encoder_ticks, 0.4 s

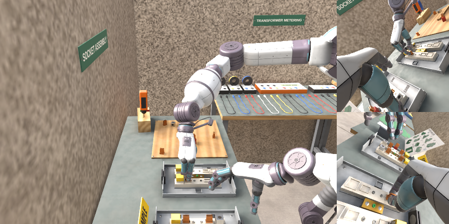R joints 103 17 -107 81 110 -37 -36, 707 160 908, 1 1 -100, 6 100 1, 0, tips 21 47 152, 24 69 155, 8 56 78. L joints 62 89 -70 131 25 -26 50, 557 345 972, 32 -4 -95, -84 45 -30, 119, tips 22 14 152, 30 -130 154, 6 -130 154. Torso joints 515. Base. Camera 698 1068 1592, 9 -91 -41, -100 -9 -1
3222,2243,826,2969,3296,1627,1643,0,21,47,152,24,69,155,8,56,78,2754,3065,1249,3537,2335,1753,2612,119,22,14,152,30,-130,154,6,-130,154,515,0,0,2048

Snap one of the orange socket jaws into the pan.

3227,2246,828,2974,3296,1622,1647,0,21,46,152,24,70,155,8,56,78,2753,3064,1248,3537,2333,1753,2613,119,21,14,152,30,-130,154,6,-130,154,515,0,0,2048
